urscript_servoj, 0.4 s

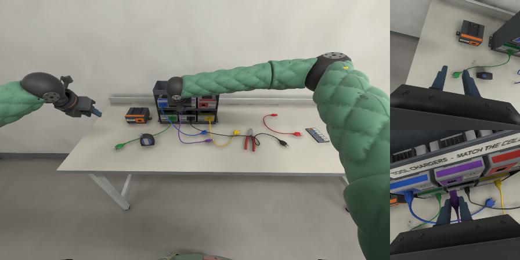R joints 96 22 -101 109 59 -80 93, 775 74 158, 53 -1 -85, -2 -100 0, 19. L joints 35 81 -29 132 66 -78 47, 640 450 225, 52 0 -85, 0 -100 0, 36. Torso joints 637. Base. Head 0 43. Camera 145 5 601, 73 0 -69, 0 -100 0
servoj([1.6671, 0.3900, -1.7664, 1.8982, 1.0336, -1.3899, 1.6201]) # right
rq_move(211) # right
servoj([0.6121, 1.4186, -0.4977, 2.2983, 1.1501, -1.3574, 0.8136]) # left
rq_move(171) # left
set_torso([0.637])
set_base([0.000, 0.000, 0.0000])
set_head([0.0009, 0.7510])

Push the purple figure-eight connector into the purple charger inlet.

servoj([1.6620, 0.3880, -1.7666, 1.8816, 1.0306, -1.3817, 1.6090]) # right
rq_move(255) # right
servoj([0.6112, 1.4189, -0.4980, 2.2971, 1.1502, -1.3558, 0.8128]) # left
set_base([0.000, 0.000, -0.0003])
set_head([0.0028, 0.7503])
